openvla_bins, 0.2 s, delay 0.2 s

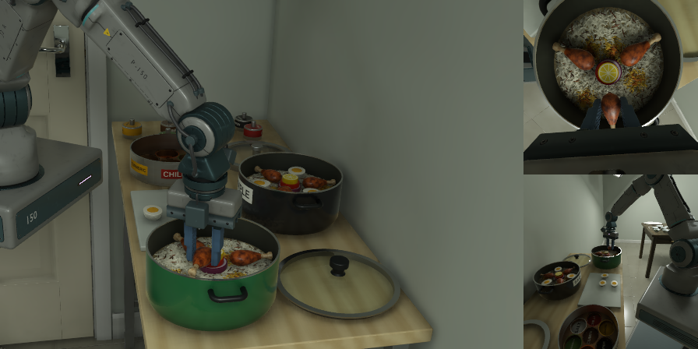R -95 132 1095, -5 89 46, 96 17 -21, 32. Base. Camera 668, 7 -92 -39

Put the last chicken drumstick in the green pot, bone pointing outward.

127 135 131 128 128 128 69 128 128 128
